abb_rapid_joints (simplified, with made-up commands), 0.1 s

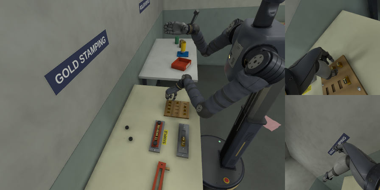R joints 24 39 -9 140 58 -33 96, 433 -84 1457, 5 98 17, 98 -9 20, 96, tips 15 -12 123, 21 106 124, 4 106 125, -13 107 122, -28 104 102. L joints 30 -1 -73 83 -9 -87 69, 446 -79 908, 0 15 -99, -100 2 0, 16, tips 15 -25 124, 16 -68 125, 6 -44 74, -10 -40 66, -21 -39 60. Torso joints 891. Base. Camera 396 820 1726, 23 -73 -65, -97 -23 -9
T_ROB_R: MoveAbsJ [23.7,39.1,-9.1,140.0,57.7,-33.3,95.5], v10, fine, tool0;
T_ROB_R: g_MoveTo 96.0;
T_ROB_R: Set_thumb [14.9,-12.0,123.1];
T_ROB_R: Set_index [21.1,105.6,124.2];
T_ROB_R: Set_middle [3.9,106.3,125.3];
T_ROB_R: Set_ring [-12.5,106.7,121.6];
T_ROB_R: Set_little [-28.1,104.4,102.2];
T_ROB_L: MoveAbsJ [29.8,-0.5,-73.5,83.0,-9.1,-87.2,68.6], v10, fine, tool0;
T_ROB_L: g_MoveTo 15.9;
T_ROB_L: Set_thumb [14.9,-25.2,124.4];
T_ROB_L: Set_index [15.5,-68.5,125.4];
T_ROB_L: Set_middle [6.4,-43.8,74.1];
T_ROB_L: Set_ring [-10.0,-40.4,65.8];
T_ROB_L: Set_little [-21.5,-38.9,59.7];
Set_torso [891.1];
Set_base [0.0,0.0,0.0];

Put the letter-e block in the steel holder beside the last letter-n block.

T_ROB_R: MoveAbsJ [23.7,39.0,-9.2,140.0,57.6,-33.3,95.5], v10, fine, tool0;
T_ROB_L: MoveAbsJ [31.3,-1.9,-76.5,77.4,-7.7,-83.7,72.2], v300, fine, tool0;
T_ROB_L: g_MoveTo 16.2;
T_ROB_L: Set_thumb [15.1,-25.9,124.4];
T_ROB_L: Set_index [15.4,-67.6,125.4];
T_ROB_L: Set_middle [6.3,-43.9,74.3];
T_ROB_L: Set_ring [-10.0,-40.4,65.7];
T_ROB_L: Set_little [-21.2,-39.0,59.7];
Set_base [0.1,0.0,0.0];
